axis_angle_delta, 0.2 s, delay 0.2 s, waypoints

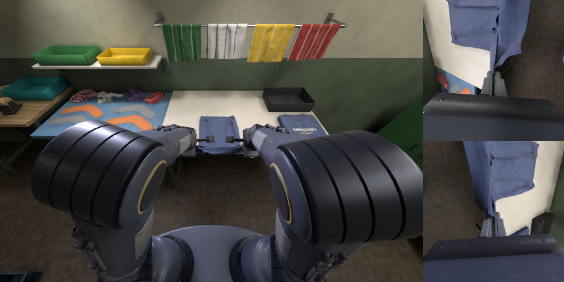R 474 -152 1059, 53 0 -85, 85 0 53, 5. L 487 88 1044, 53 0 -85, -85 0 -53, 4. Base. Head 0 49. Camera 50 0 1580, 66 0 -75, 0 -100 0

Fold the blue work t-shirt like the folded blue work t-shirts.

right position: 0.0 0.0 1.5; rotation: -0.08 0.98 -0.16 3.2; gripper: 0.5
left position: -0.1 0.0 1.5; rotation: 0.00 1.00 0.01 2.7; gripper: 0.4
base: 0.0 0.0 0.0
head: 0.1 0.0
